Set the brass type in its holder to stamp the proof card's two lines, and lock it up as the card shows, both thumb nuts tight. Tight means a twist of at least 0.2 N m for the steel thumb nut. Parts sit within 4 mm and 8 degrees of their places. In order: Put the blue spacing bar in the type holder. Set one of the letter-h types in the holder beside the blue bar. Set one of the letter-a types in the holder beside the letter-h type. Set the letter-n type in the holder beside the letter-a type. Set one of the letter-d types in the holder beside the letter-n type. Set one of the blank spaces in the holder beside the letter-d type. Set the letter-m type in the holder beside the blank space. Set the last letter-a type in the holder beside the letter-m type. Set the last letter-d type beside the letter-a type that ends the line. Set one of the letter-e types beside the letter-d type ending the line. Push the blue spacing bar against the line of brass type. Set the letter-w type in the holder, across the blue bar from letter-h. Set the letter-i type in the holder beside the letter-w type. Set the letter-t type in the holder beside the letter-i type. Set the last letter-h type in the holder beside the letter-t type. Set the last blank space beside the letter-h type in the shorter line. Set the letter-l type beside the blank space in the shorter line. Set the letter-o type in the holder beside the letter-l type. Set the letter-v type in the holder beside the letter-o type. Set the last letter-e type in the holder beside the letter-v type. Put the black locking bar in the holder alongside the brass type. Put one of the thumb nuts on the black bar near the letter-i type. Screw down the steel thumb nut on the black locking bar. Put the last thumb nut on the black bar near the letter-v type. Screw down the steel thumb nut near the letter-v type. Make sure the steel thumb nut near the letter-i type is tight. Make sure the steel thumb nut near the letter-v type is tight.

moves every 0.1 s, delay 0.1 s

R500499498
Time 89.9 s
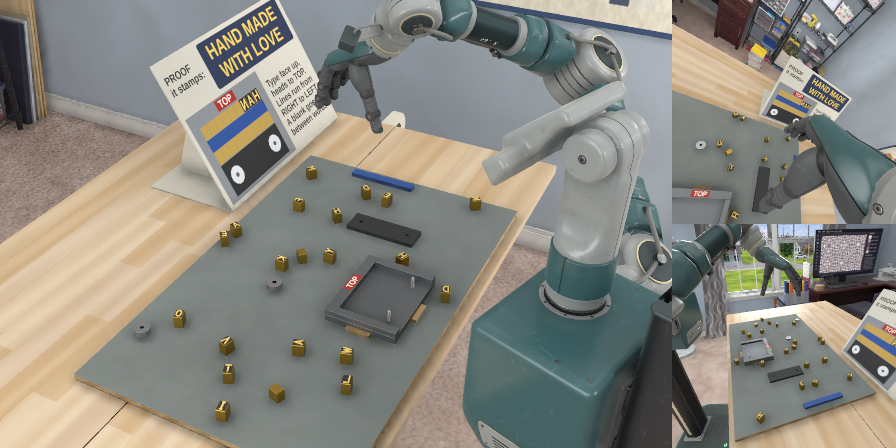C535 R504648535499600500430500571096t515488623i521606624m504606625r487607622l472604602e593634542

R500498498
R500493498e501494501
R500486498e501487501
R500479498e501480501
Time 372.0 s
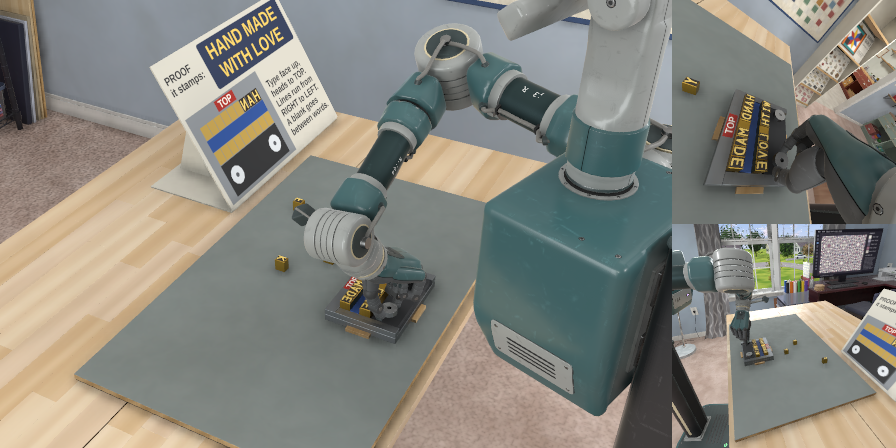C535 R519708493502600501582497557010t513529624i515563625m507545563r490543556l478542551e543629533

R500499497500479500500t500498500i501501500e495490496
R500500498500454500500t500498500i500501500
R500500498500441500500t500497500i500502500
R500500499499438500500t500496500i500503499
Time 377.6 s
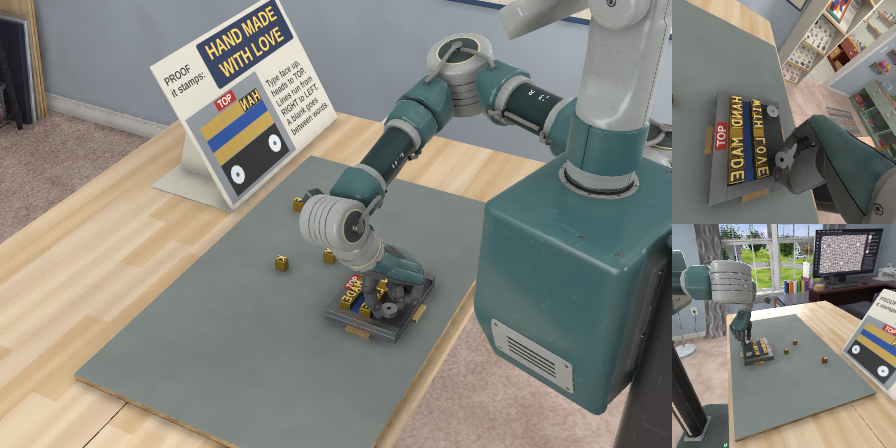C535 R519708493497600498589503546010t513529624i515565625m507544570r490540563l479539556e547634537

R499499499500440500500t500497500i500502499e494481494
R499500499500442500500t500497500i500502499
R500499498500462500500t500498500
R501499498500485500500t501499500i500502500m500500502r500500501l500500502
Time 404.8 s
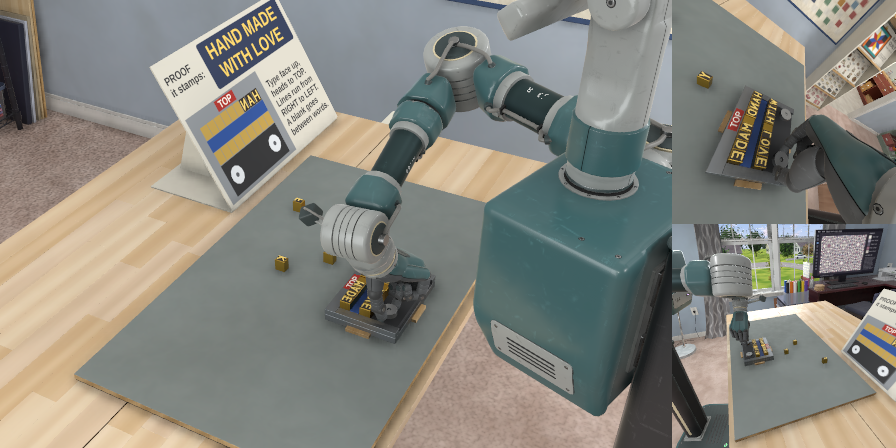C535 R519709492496600497576505565009t513530624i515564625m507544569r490540561l479540556e546631536

R500500499500512500500t499499500i500501500r500500502
R500499499500479500500t500499500m500500502
R500499499500454500500t500498500i500502500e492486493
R500499498501440500500t500498500i500502500
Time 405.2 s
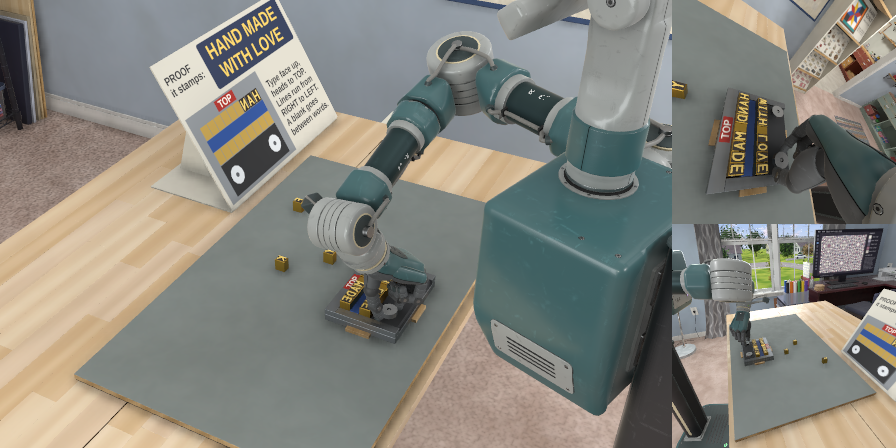C535 R519709493496600497578505563012t513528625i515566625m507544571r490540563l479539557e547633537

R499499499501438500500t499498500i500502500
R499500499501438500500i500501500
R500500499501443500500t502504500i500498500m499500503r500500503l500500503
R501499498501463500500t502507500i500496500
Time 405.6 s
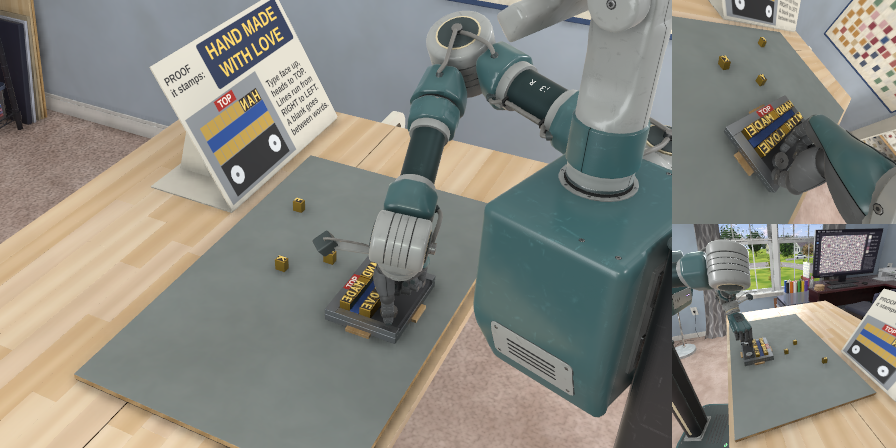C535 R519709493498600496512504599015t513526625i515568625m507544571r490540563l479539557e547625536

R500499498501485500500t502502500
R499500499500497500500i500499500m500500501
R499500499500503500500t500507498i500496499l501500500
R500500499500525500500t501513497i501491498m500500497r500500497l501500497e492509496
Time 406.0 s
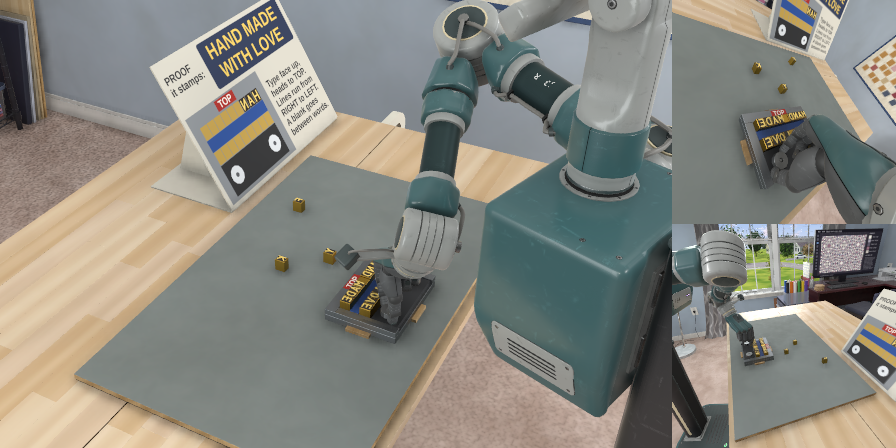C535 R519709493500600496478503598013t515527625i515566625m506543574r490540566l478539560e549621537

R501500499500547500500
R500500499500560500500t502511497i501493498m500500497r500500497
R501500499499562500500t502511497i501492497m500500497r500500497l501500497e497522499
R501500499499562500500t502513497i501490497m500500497r500500497
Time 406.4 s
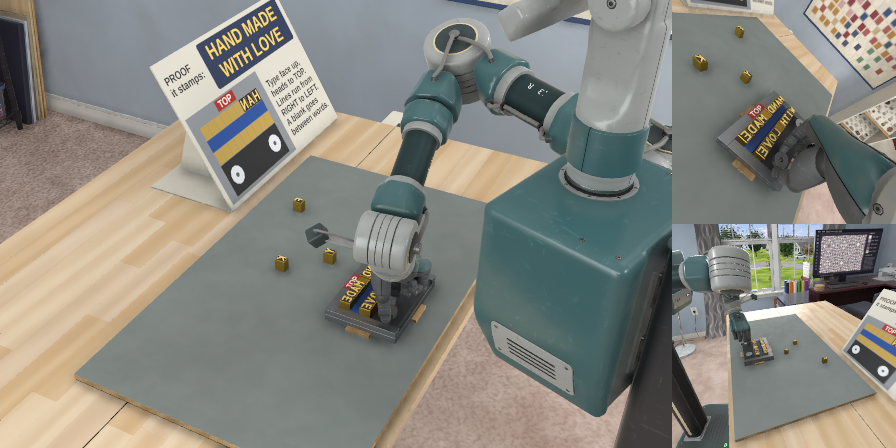C535 R519709492498600497531504595010t514529625i515565625m506544571r490540563l479539557e546628535

R501500499500558500500t502510498i501492498m500500498r500500498
R501500498500539500500t500503500i500497500m500500501r500500501l500500501
R501499498500512500500t500499500i500501500m500500502
R500499499500479500500t500499500e493486494
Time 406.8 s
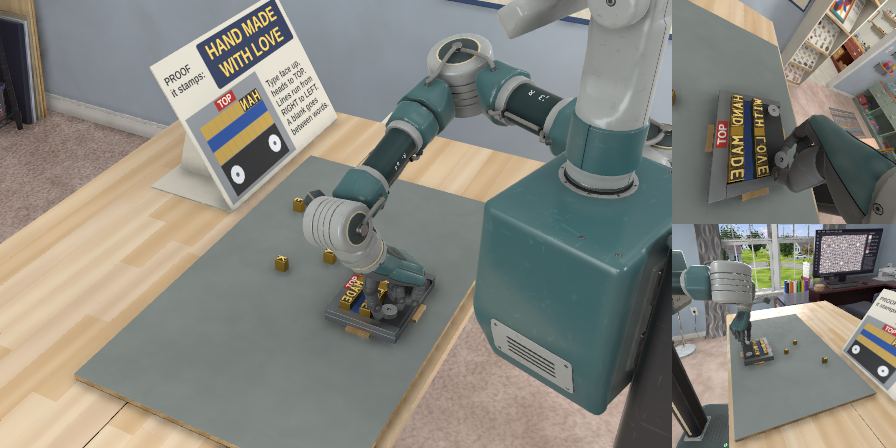C535 R519709493496600499588504548011t514529625i516565625m506544569r490540561l479539555e548634537

R499500499500453500500t500498500i500502500r500500501l500500501
R499499498500440500500t500498499i500503500
R500499498501438500500t500497499i500502500m500500501
R500500499501439500500t500498500e504476500
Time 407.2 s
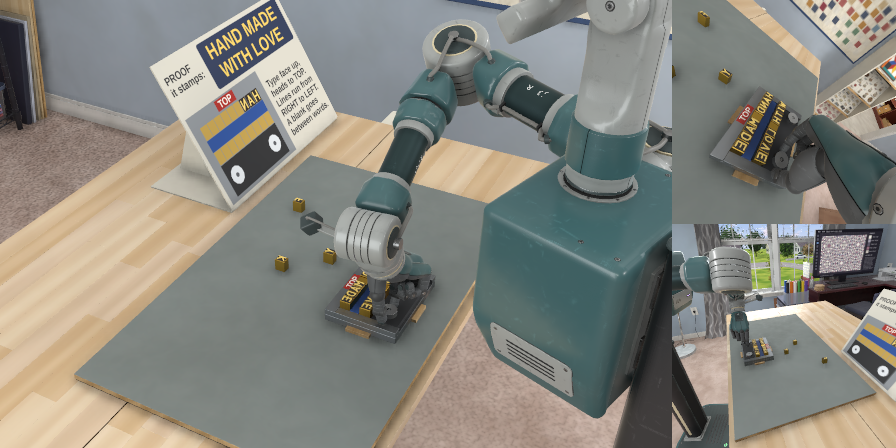C535 R519709492497600496543505590015t514526624i516568625m506544570r490540563l479539557e545628535

R500500499501443500500t501504500i499498500m500500504r500501503l500500503
R500499499501463500500i499497500
R500500498501484500500t501506500i500496500
Rt501500500i500496500
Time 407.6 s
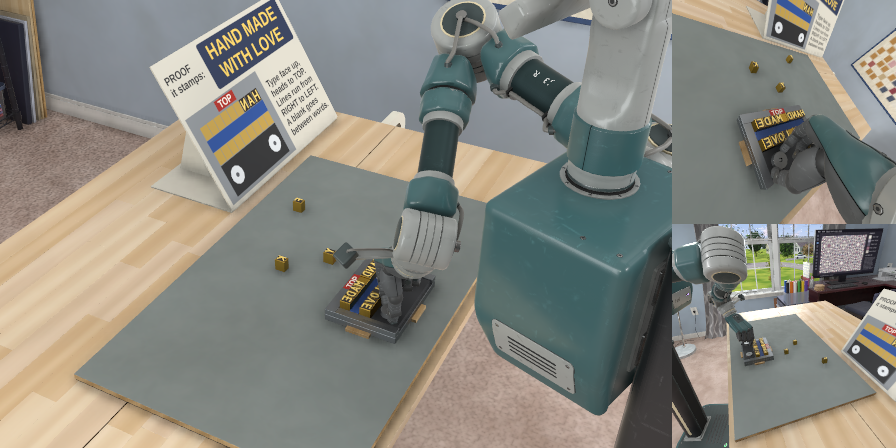C535 R519709493499600496480503598012t515528624i515566625m506543574r490540565l479539559e548619536

R500500499500504500500i500496500
R500500499499525500500t500504499i500497499
R500500499499547500500t501511498i501493498m500500498r500500498l500500498
R500500498500559500500t501516496i502489497m500500497r500500497l501500497
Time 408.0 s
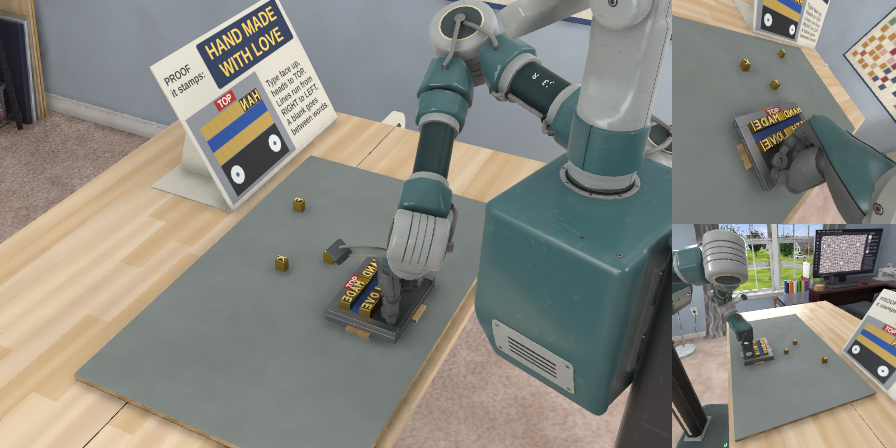C535 R519709493499600496491504600012t515527625i515564625m506544574r490541566l479539560e547621535

R501500498500562500500t503516496i502488497
R501500498500562500500i502487496m500500497r500500497l501501497e503517504
R501500499499558500500t502511497i501489497
R500499499500538500500t500504499i500497499m500499500r500500501l500500501
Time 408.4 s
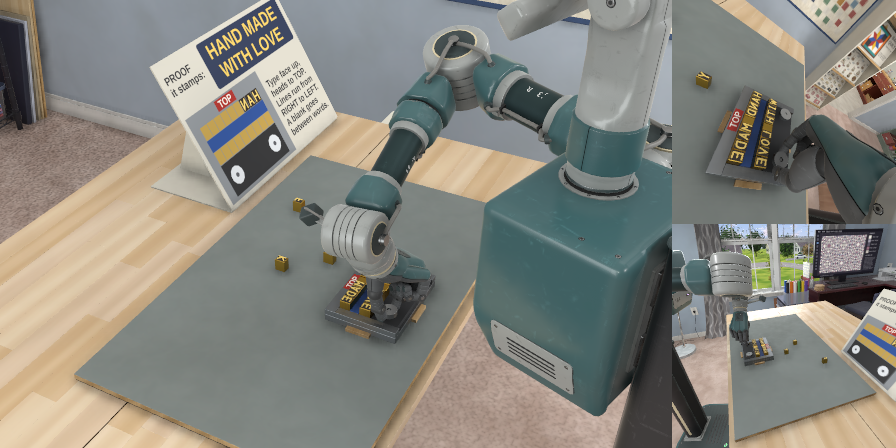C535 R519709492496600498576504565009t514530624i516564625m506544571r490541562l479540556e546630535

R500499499500512500500t500499500i500501500m500500502
R500500498500479500500t500499500i500502500
R500500498500453500500t500498500i500502500
R500499499501440500500t500498500i500503500
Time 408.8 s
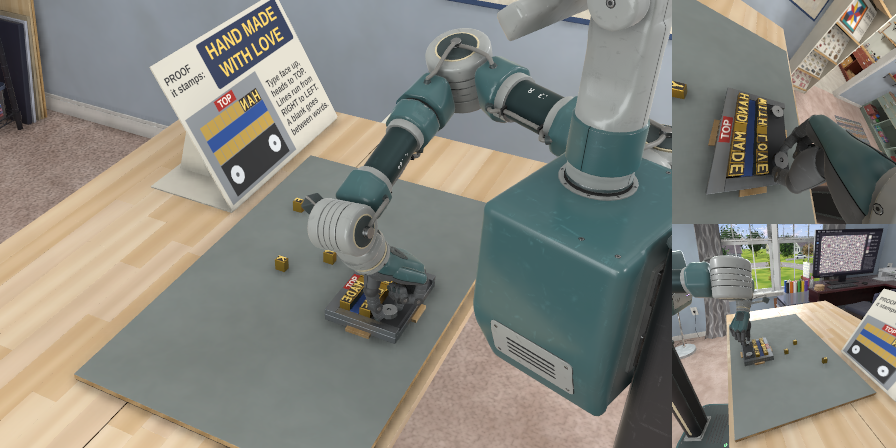C535 R519709493496600497578505563012t514528624i515566625m507544572r490541563l479539557e547632536

R500499499501442500500t500497500i500503500
R500499498501462500500
Ri500501500r500500501l500500501
Rt501499500m500500501
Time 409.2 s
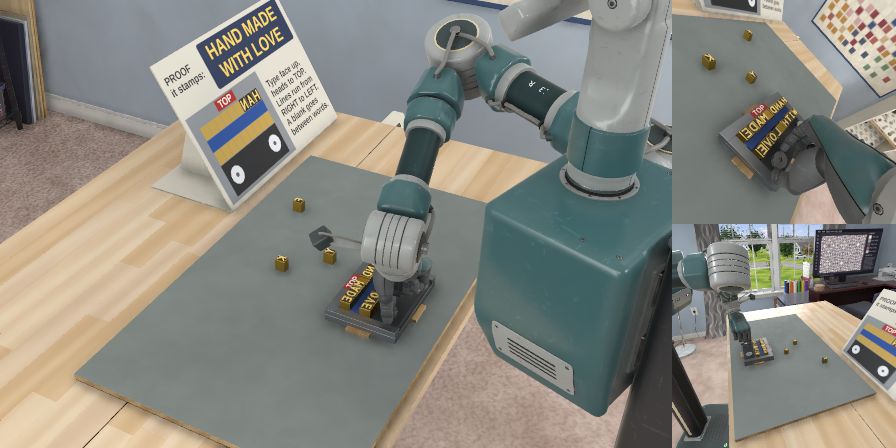C535 R519709492498600496522504597016t513525624i515569625m507544572r490541564l479539557e546626535

R499500499500500500500r500500502l500500502
Rm500500502
Rt501500500
R501499498500496500500
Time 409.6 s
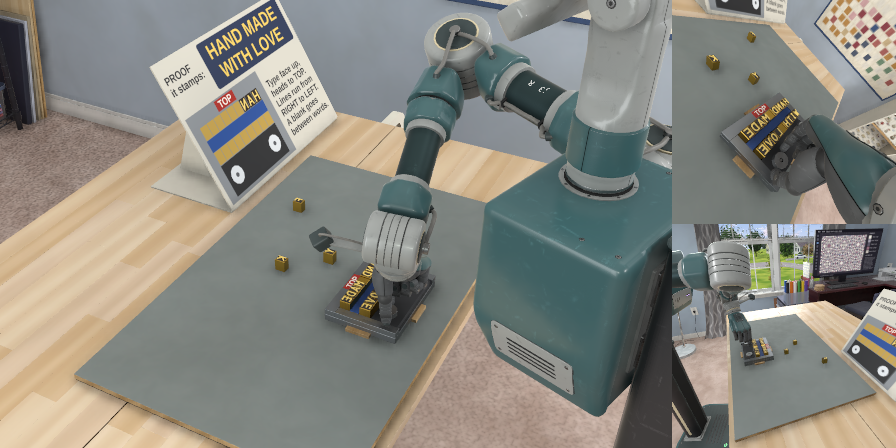C535 R519709493498600496522504598017t514525624i515569625m507544574r491541565l479539559e546626535

R500499499500476500500
R500500499501458500500t500503500i499497500e510480505
R501500499501466500500t500505500i499495500
R501499499501485500500t500505500i500495500
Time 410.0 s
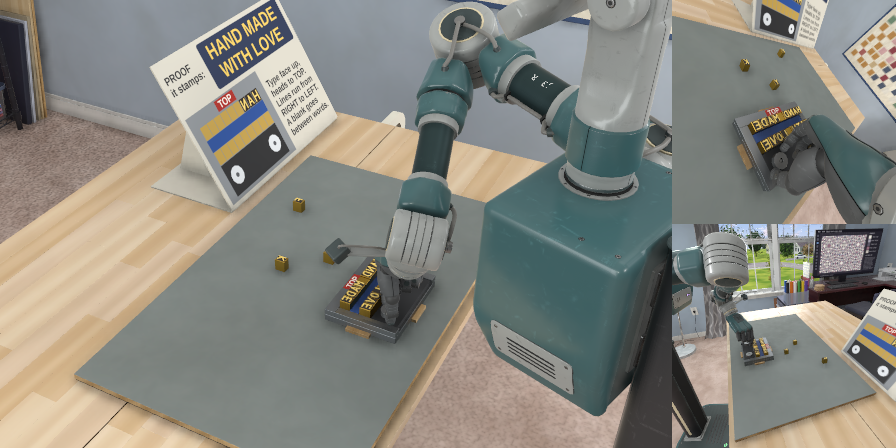C535 R519709493499600496484504599015t515526624i515568625m507544574r491541566l479539559e548622536

R500499499500497500500t500500499i501494500
R500500499500503500500t500503499i500497499
R500500499500524500500t501508498i501493498m500500498r500500499l500500499
R500500498499547500500t501514497i501490497m500500497r500500497l500500497
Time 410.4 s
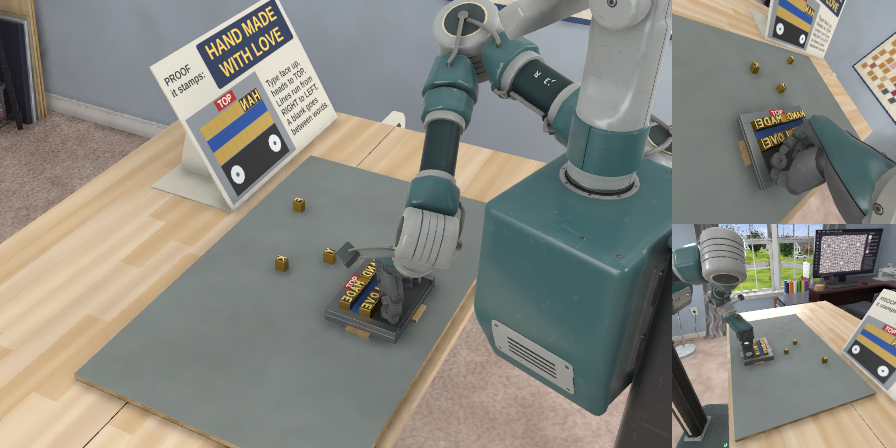C535 R519709493499600496483503598013t515526624i515564626m507544574r491541566l479539559e549620536

R499500498499560500500l501500497
R500500499500562500500i501490497m500500497r499500497e496521499
R501500499500562500500t504512497m500500497r499500497l501501498
R501500498500558500500t503509498i501493498m500500498r500500498l500500498
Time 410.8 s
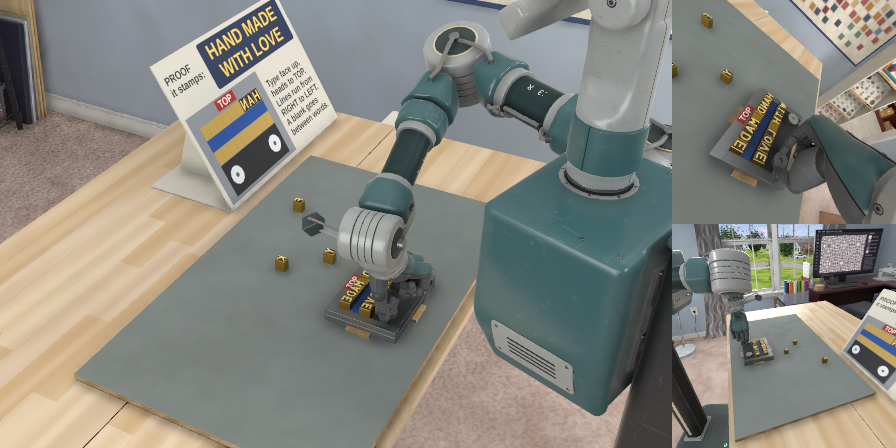C535 R519709493496600497560504580010t513529624i515563625m507544571r490540562l479539556e546629535

R500500499499539499500t501503499i500498499m500500501r501500500l500499500
R500499499499513500500t499500500i500501500r501500502l500499501e500493499
R500499499500479500500t500499500i500502500m500500502r500500502e491478492
R500499499501454500500t501498500i500502500
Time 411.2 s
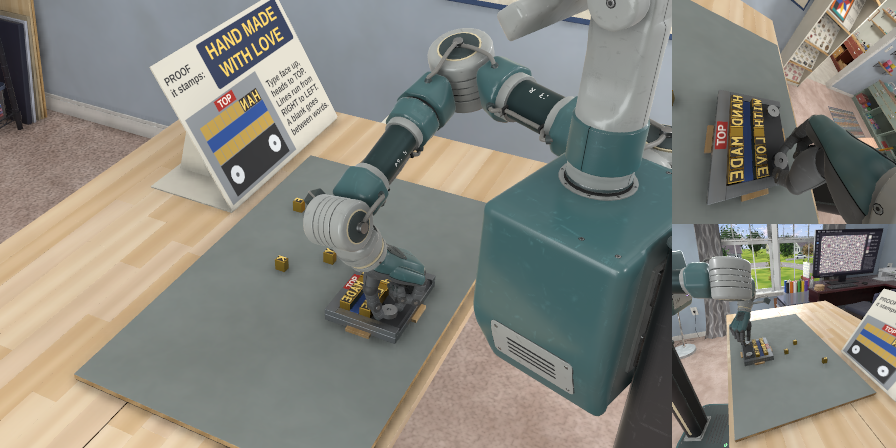C535 R519709493495600498587505549012t512527624i515564625m507544571r491540562l479539556e547632537

R500499499501441500500t500498500i500502500
R500500499501438500500t500498500i500502500
R500500499501438500500t500499500i500503500l500500501
R499500498501443500500t502504500i500498500m499500503r500500503l500500503
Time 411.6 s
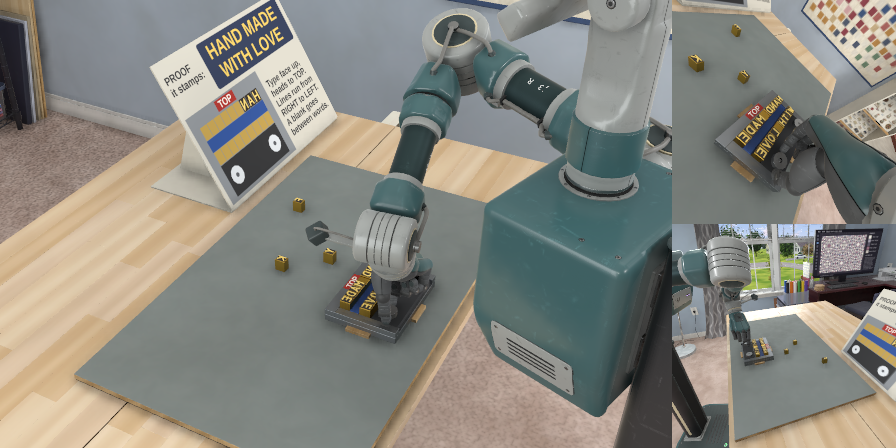C535 R519709493498600496523504597015t513525624i515567625m507544572r491540563l479539556e545624534

R500499498500463500500t502506500i500496500l500500503
R500499498500484500500
Rt501500500i500496500
R499500499500504500500t500503499i500497499
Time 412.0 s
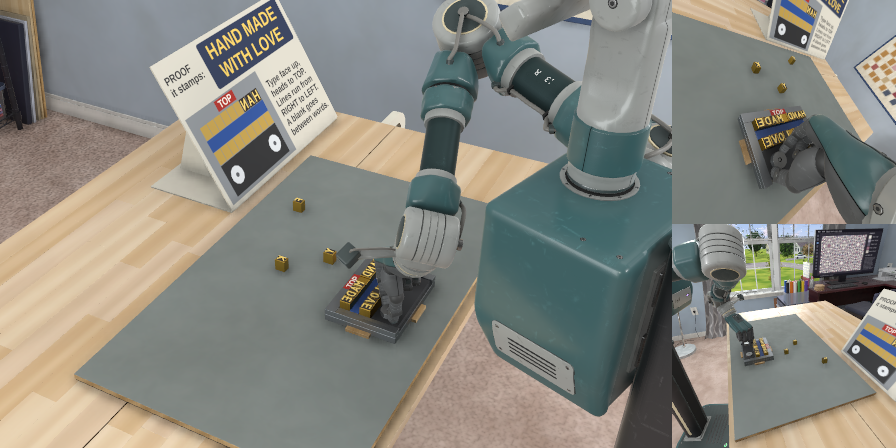C535 R519709493500600496478504597012t515528625i515565626m506544574r491540566l479539559e548618535

R500500499500525500500t501508498i501493498m500500498r499500499l500500499
R500500499500547500500t501513497i501490497m500500497r500500497l501500497
R500500498500559500500t502513497
R500500499500562500500t502513497m500500497r500500497l501501497
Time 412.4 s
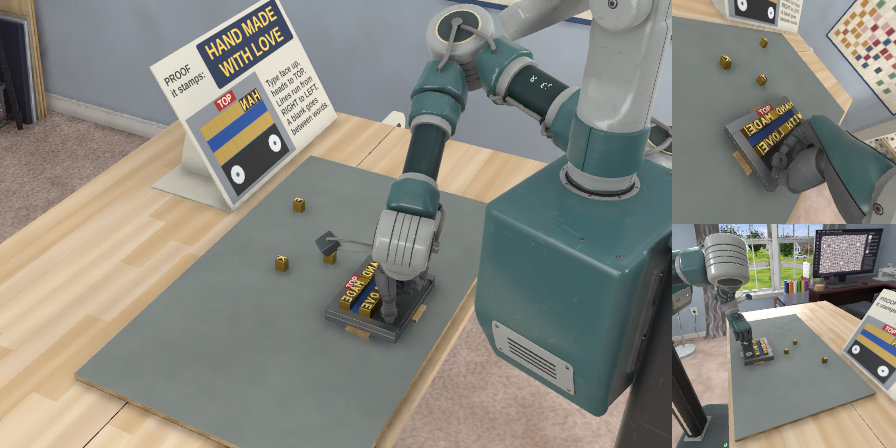C535 R519709493498600496521504598011t514528624i515564625m506544572r490540564l479539558e546622535

R501500499500563500500t503512497i502490497m500500497r500500497l501501497
R501500499499559500500t502509498i501492498m500500498r500500498l500500498
R500499499499538500500t501503499i500498499m500500501r500500501l500499501
R500499499500512500500t500499500i500501500
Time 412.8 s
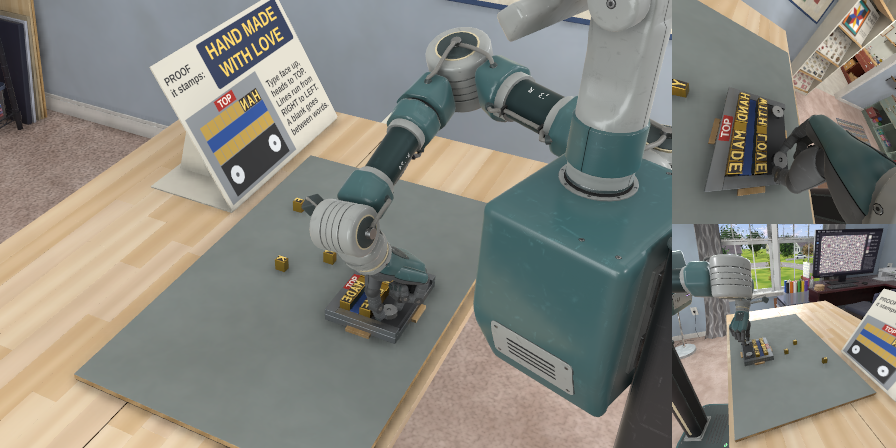C535 R519709492496600498586505551010t514529624i515564625m506544570r491540561l479540555e547631536

R500500499501479500500t500499500i500502500m500500502
R500500499501454500500t501499500i500502500
R500499499500441500500t500498500i499503500e495479495
R500499499501438500500
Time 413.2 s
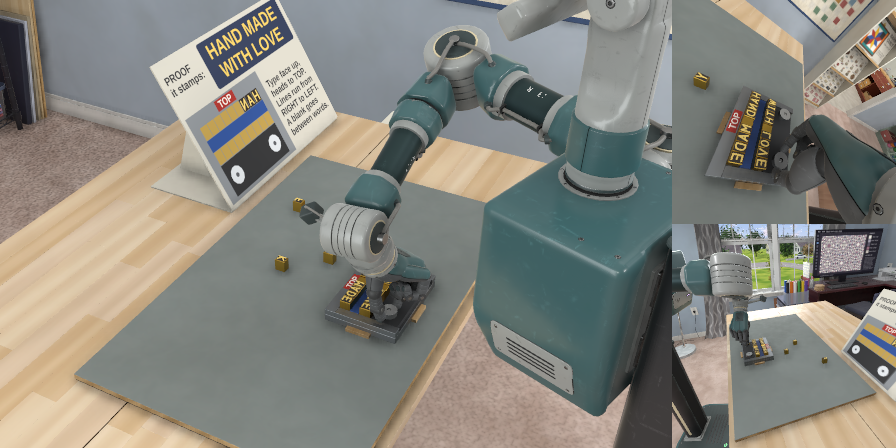C535 R519709493496600497570505571013t513527624i515566625m506544572r490540563l479539556e546630536

R500499499501438500500t500498500i500502500
R500500498501443500500t501501500i500498500m500499503r500500503l500500503
R500499498501463500500i500496500
R500499498501485500500
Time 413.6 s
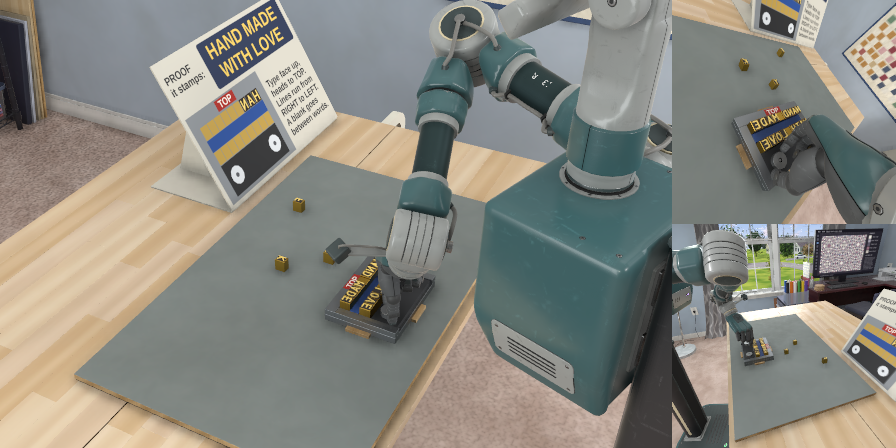C535 R519709493499600496485504599015t514525624i515567625m506544573r490540564l479539558e548621536

R499500498500497500500i500496500
R499500499500503500500i501496500
R500500499500524500500t501504499i501497499m500500499
R501500498500547500500t501509498i501494498m500500497r500500498l500501498
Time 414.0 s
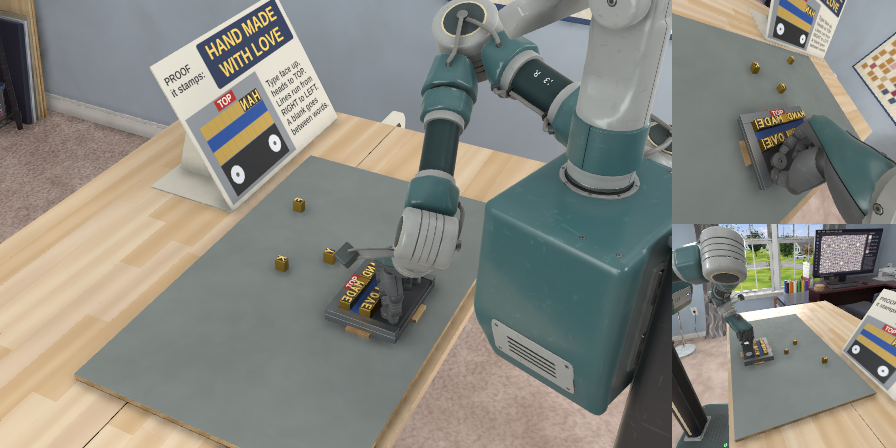C535 R519709493499600496483503598013t514526625i515564626m506543575r490540566l479539559e549620536

R500500498499560500500t501510498i500494498r500500497l501500497e491522496
R500500498499562500500i501492498m500500497l501501497
R501500499500562500500t502509498i501491497m500500497r500500497l501501497
R501500499500558500500t502507499i501492498l500500499
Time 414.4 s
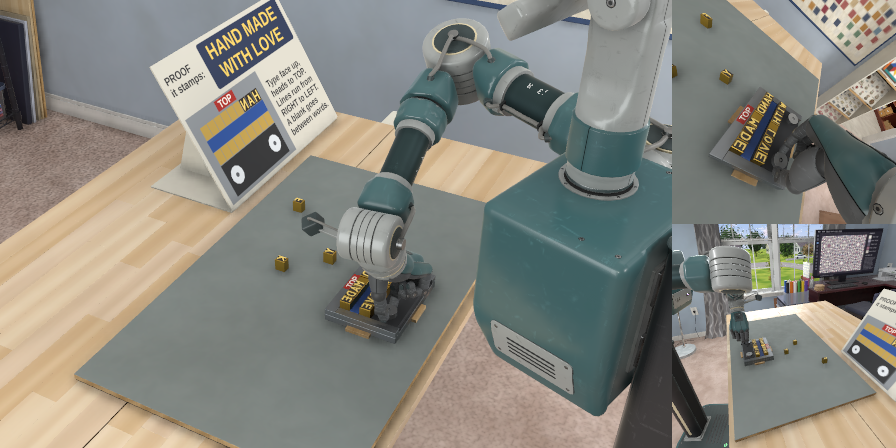C535 R519709493496600497560505580009t514529624i516564625m506543571r491540563l479539556e545628535

R500500499500538500500t501502499i500498499m500500501r500500501l500499500
R500500499499512500500t500499500i500501500l500499502
R500500499500478500500i500502500
R500499499500453500500t501498500i500502500
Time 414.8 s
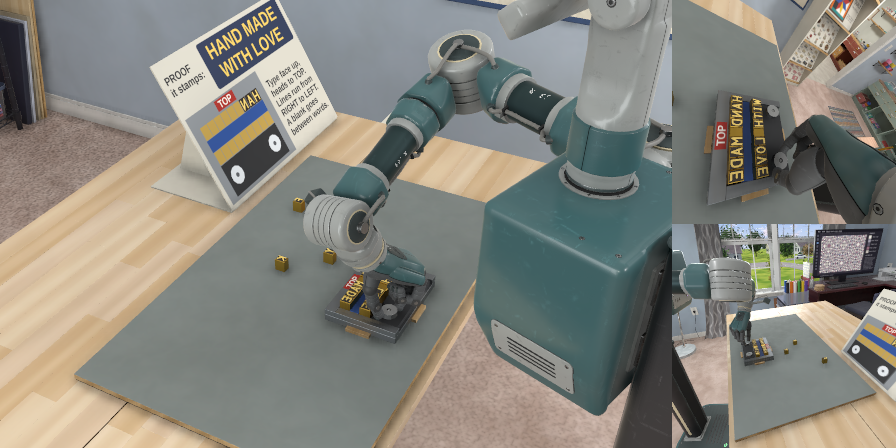C535 R519709493496600498588505547011t513528624i516564625m506543571r491540563l479539556e548633537

R499499498501440500500i500503500
R500499499501438500500e499478497
R500500499501438500500t500499500
R500499498501443500500t501503500i499499500m500500503r499500503l500500502
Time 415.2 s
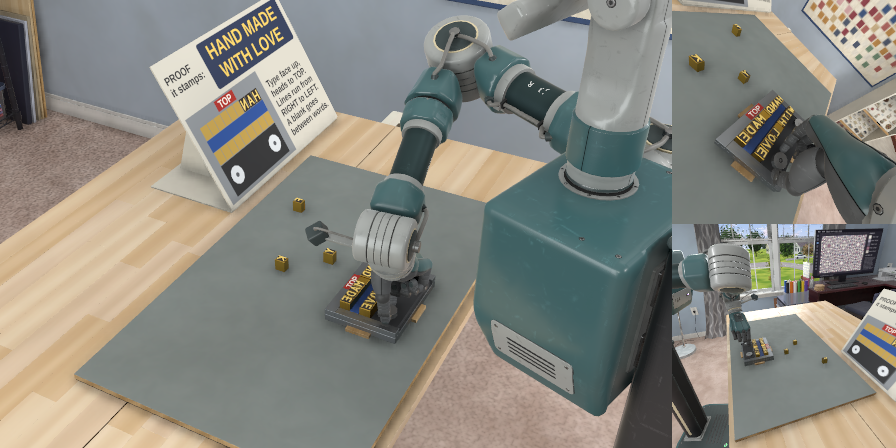C535 R519709493498600496523504597015t514526624i516567625m506543572r491540563l479539557e546627535

R500499498501463500500t501505500i499497500
R500499498500485500500l500500502
R499500499500497500500t500499500i500497500
R499500499500503500500t500501500i500499500
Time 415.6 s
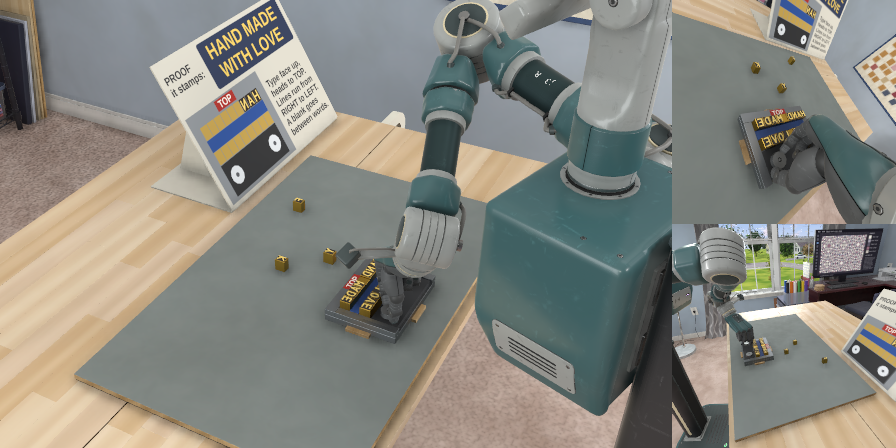C535 R519709493500600496478504598012t515527624i515566625m506543574r490540566l479539559e549620536

R500500499500520500500t501506499i501495499m500500499r500500499l500500499
R500500498500538500500t501512497i501492498m500500497r500500497l501500497
R500500498500548500500t502513497i502490497
R500500499500550500500m500500497r500500497e494517497
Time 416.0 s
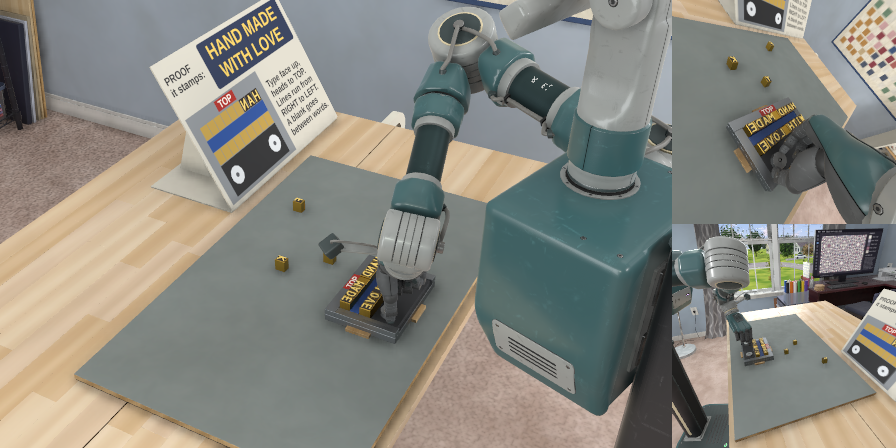C535 R519709493498600496513504599010t514529624i515564625m507543573r490540564l479539558e547624536

R501500499500550500500i501490497m500500497r500500497l501501497
R500500499500546500500t503508498i501493498r500500498l500500498
R500500499500530500500t501503500i500498500m500500501r500500501l500500501
R500500499500510500500t500499500i500501500
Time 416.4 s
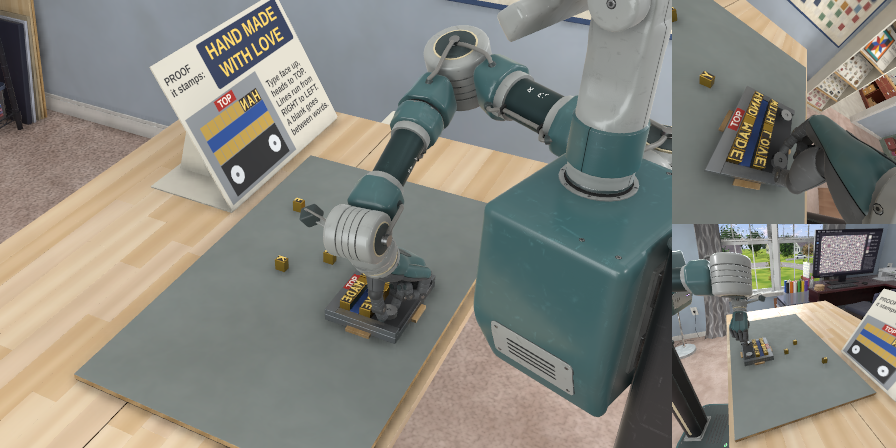C535 R519709493496600497571504571010t513529624i516563625m507543569r490540561l479539555e546630535

R500500499500486500500i500502500
R500500499500468500500t501498500i500502500
R500499498500458500500i500502500
R500499498501459500500
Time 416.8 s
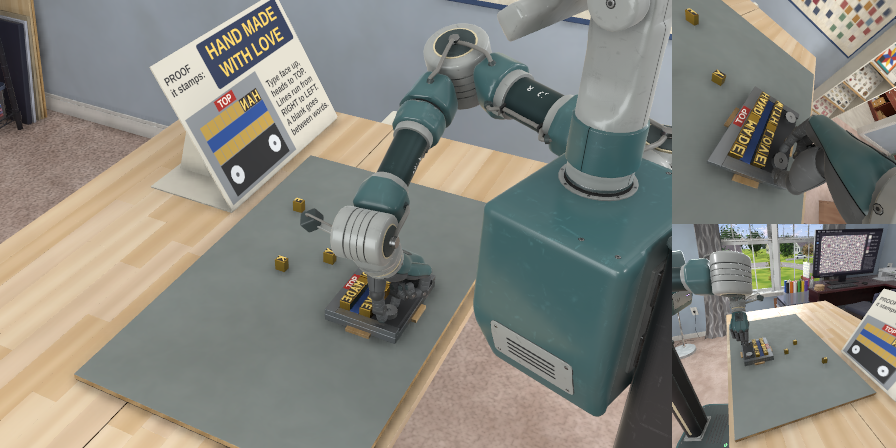C535 R519709493497600497551505586013t514526624i516566625m507543571r490540563l479539557e546630535

R500499499501473500500
Rt500499500i500501500m500500501r500500501l500500501
Rt501499500m500500502r500500502
R500500498500500500500i500501500l500500502
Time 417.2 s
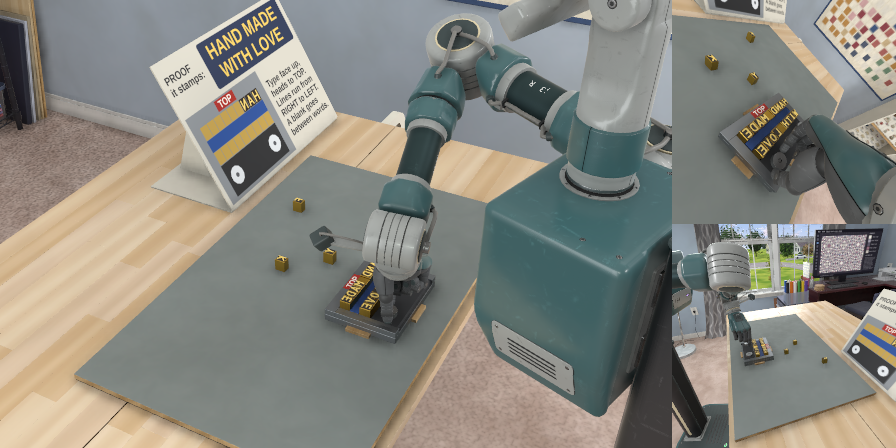C535 R519708493498600496522504597014t514526624i516567625m507543572r490540564l479539557e546626535

R500500498500496500500t501499500i499501500
R500500498500476500500i499501500m500500501r500500501
R500500498501459500500t500503500i499499500
R500500498501466500500t501505500i500497500
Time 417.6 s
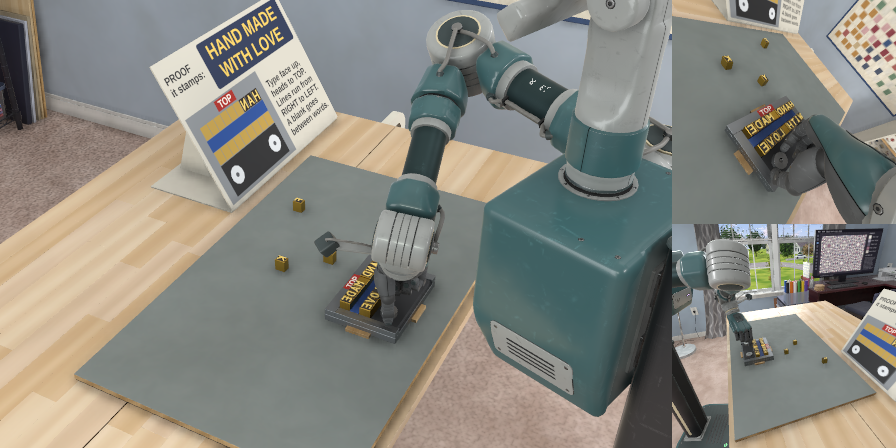C535 R519709493499600496501504600016t515525624i515568625m507543574r490540566l478539559e547625536

R500500499501485500500
R499500499500497500500t500502500i500496500
R499500499500502500500t500499500i500496500
R500500499500519500500t500501500i500501500e494506497
